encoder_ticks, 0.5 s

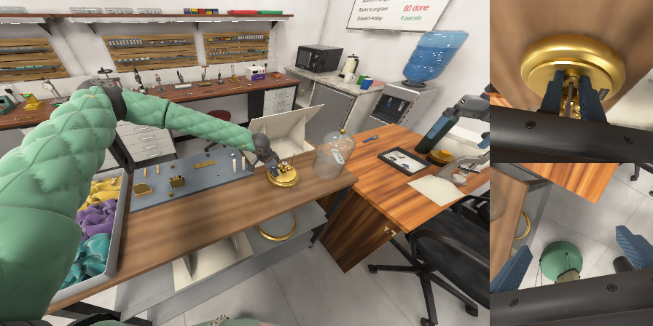R joints 99 85 -82 108 -85 105 -133, 617 -624 322, 1 0 -100, -40 -91 0, 110. L joints 97 25 -115 108 -100 41 19, 717 -106 47, 16 -43 -89, 93 36 0, 21. Torso joints 686. Base. Head 4 41. Camera 146 0 603, 75 5 -66, 7 -100 0
3169,3018,1113,3279,1085,3238,540,110,3150,2329,743,3276,906,2513,2260,21,686,0,0,2048,2092,2514

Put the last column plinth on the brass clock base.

3169,3017,1113,3278,1085,3238,540,110,3149,2328,742,3275,906,2513,2259,36,686,0,0,2048,2093,2514
